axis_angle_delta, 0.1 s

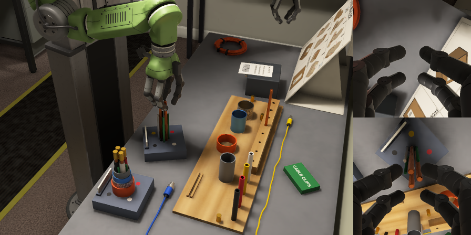R 299 -147 971, 0 0 -100, 9 100 0, 20, tips 18 -18 146, 18 18 147, -18 18 147, -18 -17 147. L 354 575 957, 0 -1 -100, 82 58 0, 15, tips 18 16 147, 18 -15 147, -18 -15 147, -18 15 147. Base. Camera 841 -904 1626, -44 66 -61, 83 55 0

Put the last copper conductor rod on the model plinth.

right position: 0.5 0.4 2.1; rotation: -0.01 0.01 1.00 1.3; gripper: 2.1; thumb: 0.0 -0.1 0.1; index: 0.0 0.0 0.0; middle: 0.0 -0.1 0.0; ring: 0.0 0.1 0.0
left position: 0.0 0.0 0.0; gripper: 1.5; thumb: 0.0 0.1 -0.1; index: 0.0 0.0 0.0; middle: 0.0 0.0 0.0; ring: 0.0 0.0 0.0
base: 0.0 0.0 0.0
